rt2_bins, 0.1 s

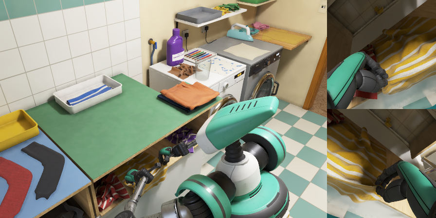R 615 -111 615, 13 4 -99, 99 0 13, 0, tips 15 40 123, 24 54 125, 6 53 124, -10 43 56, -22 42 51. L 610 110 615, 12 -7 -99, -99 0 -12, 0, tips 14 -36 125, 22 -48 125, 4 -51 126, -10 -43 56, -22 -42 51. Base. Camera -230 716 1791, 59 -58 -55, -70 -72 0

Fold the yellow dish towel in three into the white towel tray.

0 117 127 134 128 124 127 255 128 128 128 128 127 128 128 128 128 128 128 128 128 128 128 117 128 134 129 122 128 255 128 128 128 128 128 128 128 128 128 128 128 128 128 128 128 128 128 128
